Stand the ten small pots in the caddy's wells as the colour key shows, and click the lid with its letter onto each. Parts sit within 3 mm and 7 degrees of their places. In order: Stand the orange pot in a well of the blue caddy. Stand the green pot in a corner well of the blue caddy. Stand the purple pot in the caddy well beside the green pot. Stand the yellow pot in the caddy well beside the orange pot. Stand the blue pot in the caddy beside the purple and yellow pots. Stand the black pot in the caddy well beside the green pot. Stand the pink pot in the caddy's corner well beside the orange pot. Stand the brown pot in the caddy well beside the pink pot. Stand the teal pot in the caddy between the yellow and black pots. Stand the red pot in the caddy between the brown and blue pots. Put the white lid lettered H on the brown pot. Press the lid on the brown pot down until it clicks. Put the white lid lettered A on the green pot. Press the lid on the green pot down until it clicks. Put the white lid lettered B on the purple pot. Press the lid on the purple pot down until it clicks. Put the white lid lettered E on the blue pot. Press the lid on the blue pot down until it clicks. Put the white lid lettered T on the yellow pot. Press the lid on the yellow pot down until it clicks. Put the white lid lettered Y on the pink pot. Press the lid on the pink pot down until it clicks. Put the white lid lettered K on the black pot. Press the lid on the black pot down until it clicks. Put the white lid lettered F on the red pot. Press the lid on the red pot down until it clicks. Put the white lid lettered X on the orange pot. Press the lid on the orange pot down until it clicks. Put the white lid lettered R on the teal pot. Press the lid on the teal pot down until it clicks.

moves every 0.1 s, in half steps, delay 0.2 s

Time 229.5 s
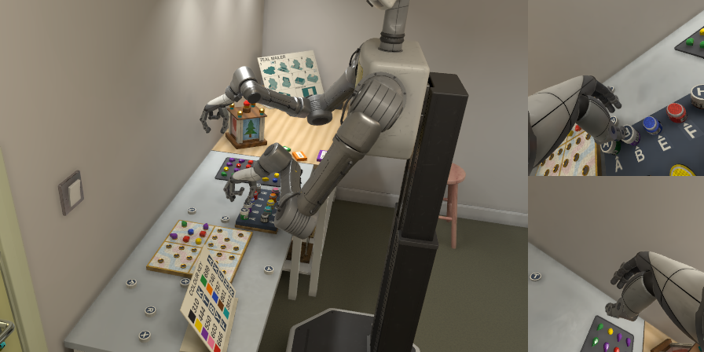C528 R462687686499600500402499518039t514523634i525578635m507578636r489544571e563671709 L490731632491600502598509482038t514476634i526422636m507421635r489456571e534689539

Lt499503502
L500526496
Lt499504502
L500518496
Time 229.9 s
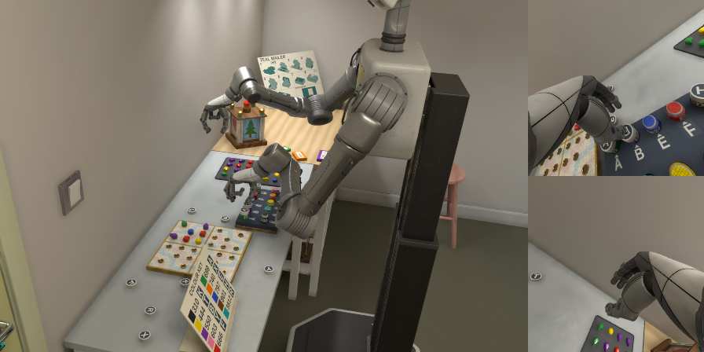C528 R462687686499600500402499518039t514523634i525578635m507578636r489544571e563671709 L490731632493600502598508482037t515475633i526422636m507421635r489456571e534689539

L500504496t499505501
L498490494498500504500
L496478490
L491480484500512502500t500501500
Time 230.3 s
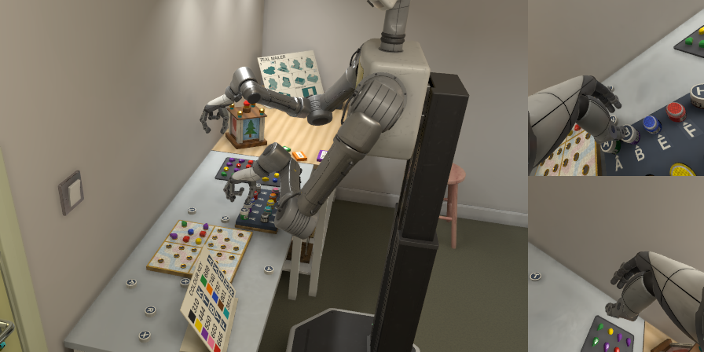C528 R462687686499600500402500518039t514523634i525578635m507578636r489544571e563672709 L490731632493600502598507482038t514476634i526422636m507421635r489456571e534689539

L485492481500526500500t500498500e464482458
L479504481498534498500e456476452
L479510483498538496500e458474454
L481512485498538496500e460472456
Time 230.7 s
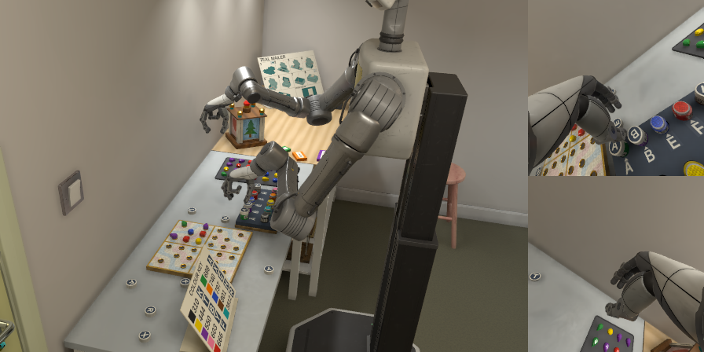C528 R462687686499600500402499518039t514523634i525578635m507578636r489544571e563672710 L487729630493600502596508473041t514479635i526422636m507421635r489456571e530688534

L485512485498538496500e460470458
L485512485500536496500e460466460
L483512483500536494500e460464464
L479512481498536494500e459462468
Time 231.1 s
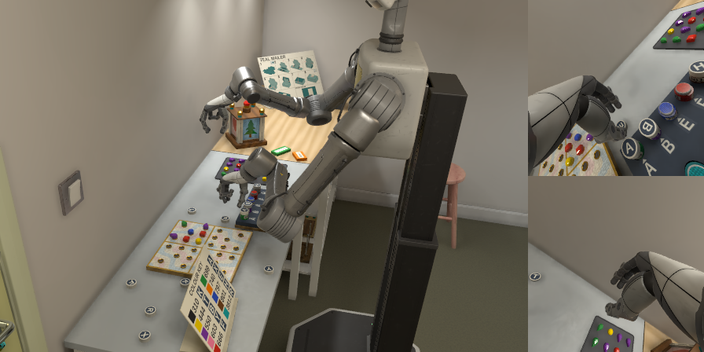C528 R461687686500600500402500518039t514523634i525578635m507578636r489544571e563672710 L483731627495600501587505450039t514477635i526422636m507421635r489456571e521682525

L477512481498536496500e457460472
L479510483500526496500e467468479
L485506485e483482487
L491502488
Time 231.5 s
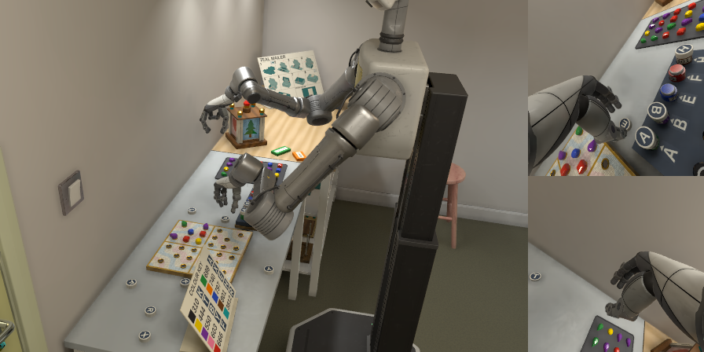C528 R462687686499600500402500518039t514523634i525578635m507578636r489544571e563672710 L479734623499600500567501426039t514477635i526422636m507421635r489456571e513674518

L498502494
hold
L500500498
hold
